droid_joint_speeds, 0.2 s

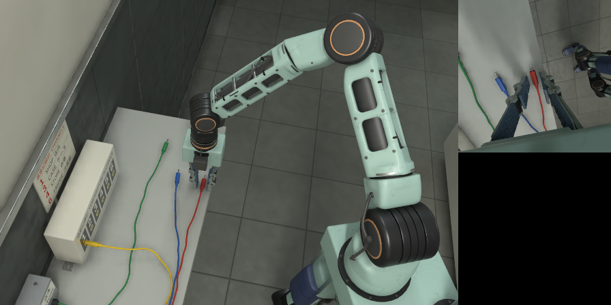R joints -92 -53 -131 109 -57 46 104, 327 -358 22, 0 0 -100, -94 34 0, 26. Torso joints 436. Base. Camera 455 337 1123, -16 -57 -81, -98 19 6

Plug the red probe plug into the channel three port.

[0.00, 0.00, 0.00, 0.00, 0.00, 0.00, 0.00, 1.00, 0.000, 0.000, 0.000, 0.00]
